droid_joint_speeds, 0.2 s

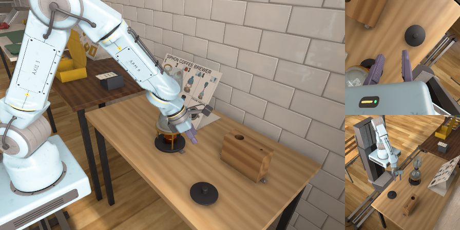R joints 50 24 21 122 -80 19 -103, 477 -295 198, 36 -38 -85, -70 -72 3, 40. Torso joints 491. Camera 36 -697 641, 56 65 -51, 76 -64 2

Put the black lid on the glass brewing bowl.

[-0.17, 0.29, -0.49, 0.11, -1.76, -0.39, 1.78, 0.44, 0.000]
